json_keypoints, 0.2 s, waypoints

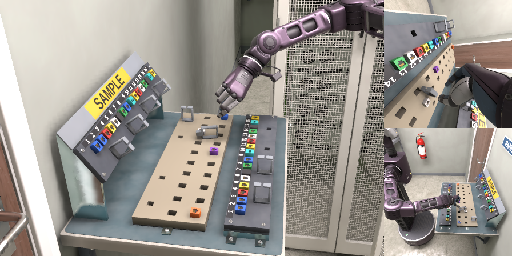R 556 -214 98, 62 2 -79, -2 100 1, 13, tips 13 21 105, 13 57 105, 5 37 63, -8 33 55, -18 33 50. Base. Camera 380 789 597, 22 -85 -47, -97 -23 -5
{"arm": {"points": [481.7, -215.8, 192.5, 556.2, -230.2, 98.1, 555.6, -197.1, 98.4], "thumb": [12.9, 21.3, 104.6], "index": [12.8, 57.0, 105.3], "middle": [5.1, 36.8, 62.8], "ring": [-8.1, 33.3, 55.4], "little": [-18.1, 32.7, 50.0]}, "base": [0.0, 0.0, 0.000]}

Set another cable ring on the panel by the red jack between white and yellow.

{"arm": {"points": [476.7, -229.3, 181.3, 558.9, -231.4, 92.4, 553.1, -198.7, 92.4], "thumb": [13.0, 21.1, 104.6], "index": [12.6, 57.3, 105.3], "middle": [4.7, 36.2, 62.3], "ring": [-8.1, 33.3, 55.5], "little": [-17.9, 32.6, 50.3]}, "base": [0.0, 0.2, 0.000]}
